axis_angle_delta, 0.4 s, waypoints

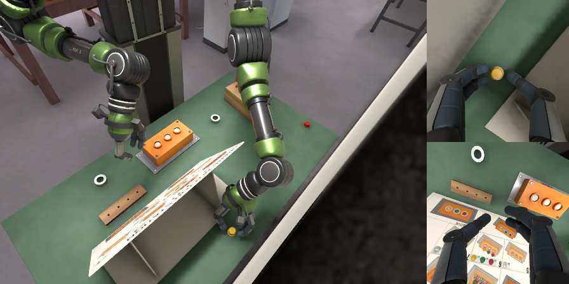R 223 -238 1031, 0 0 -100, -57 82 0, 24, tips 0 -21 145, 12 20 147, -12 20 147. L 529 -112 878, 24 -28 -93, -75 -66 0, 32, tips 0 25 146, 12 -24 147, -12 -24 146. Base. Camera 657 -339 1604, -45 41 -79, 62 78 6

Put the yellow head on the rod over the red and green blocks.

right position: -0.1 0.0 0.1; rotation: -0.67 -0.74 0.01 0.1; gripper: 2.3; thumb: 0.0 0.0 0.0; index: 0.0 0.0 0.0; middle: 0.0 0.1 0.0
left position: 0.0 0.0 -0.7; rotation: -0.80 -0.57 -0.18 0.2; gripper: 2.9; thumb: 0.0 -0.4 0.0; index: 0.0 0.4 0.0; middle: 0.0 0.4 0.0
base: -0.1 0.0 0.0
